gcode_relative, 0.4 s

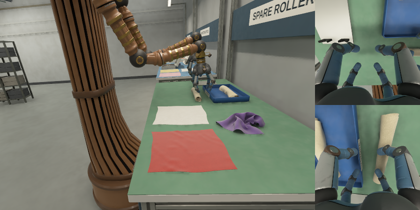R 663 15 877, 10 0 -100, -70 71 -7, 84, tips 0 -53 178, 52 -1 179, 0 51 178, -53 0 179. L 647 247 938, 0 0 -100, 70 -72 0, 70, tips 0 45 179, 44 0 179, 0 -45 179, -44 0 179. Base. Camera 433 -1133 1186, -9 93 -34, 100 7 -7

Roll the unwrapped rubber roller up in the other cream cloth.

T1 G91 G1 X0.9 Y-0.1 Z6.2 A0.1 B-0.1 C-0.2 S88.9
T1 M100 (index) 0.3 1.1 0.1
T1 M100 (middle) 0.6 2.3 1.0
T2 G91 G1 X0.0 Y0.0 Z0.0 A0.0 B0.0 C0.0 S70.0
